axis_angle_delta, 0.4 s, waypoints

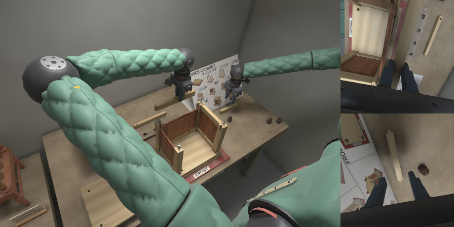R 718 -459 112, 0 0 -100, -100 6 0, 46. L 707 -55 332, 1 4 -100, 100 1 1, 17. Base. Camera 128 362 998, 57 -36 -74, -53 -85 1

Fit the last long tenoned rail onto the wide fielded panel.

right position: 0.0 0.0 0.0; rotation: 0.50 0.34 0.80 0.5
left position: -4.1 -0.7 -2.7; rotation: 0.19 0.98 -0.02 0.4; gripper: 0.0
base: 0.0 0.1 0.0
